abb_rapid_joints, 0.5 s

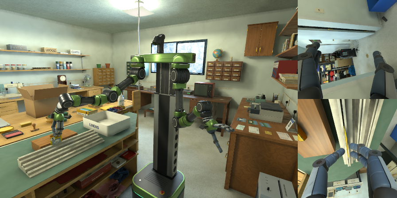R joints 2 57 43 -34 -83 -89, 827 -289 135, 27 10 -96, -5 100 9, 12, tips 0 -15 146, 12 14 147, -12 14 147. L joints 56 0 133 1 -101 -1, 368 637 196, 55 78 -31, -18 -25 -95, 126, tips 0 75 145, 12 -74 147, -12 -74 147. Torso joints 612. Base. Camera 1225 763 587, -78 -58 -22, -60 80 1
T_ROB_R: MoveAbsJ [1.7,57.5,42.6,-34.1,-83.3,-88.9], vmax, fine, tool0;
T_ROB_R: g_MoveTo 11.5;
T_ROB_R: Set_thumb [0.0,-14.8,145.5];
T_ROB_R: Set_index [11.5,13.7,147.0];
T_ROB_R: Set_middle [-11.5,14.0,146.7];
T_ROB_L: MoveAbsJ [55.9,-0.2,132.9,0.6,-100.7,-0.6], vmax, fine, tool0;
T_ROB_L: g_MoveTo 126.1;
T_ROB_L: Set_thumb [0.0,75.2,145.4];
T_ROB_L: Set_index [11.5,-74.1,146.5];
T_ROB_L: Set_middle [-11.5,-74.1,146.5];
Set_torso [611.6];
Set_base [0.0,0.0,0.0];

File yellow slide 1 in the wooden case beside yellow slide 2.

T_ROB_R: MoveAbsJ [1.6,57.5,40.1,-34.5,-81.6,-87.1], vmax, fine, tool0;
T_ROB_R: g_MoveTo 0.0;
T_ROB_R: Set_thumb [0.0,-5.1,145.6];
T_ROB_R: Set_index [11.5,3.6,147.1];
T_ROB_R: Set_middle [-11.5,4.5,146.8];
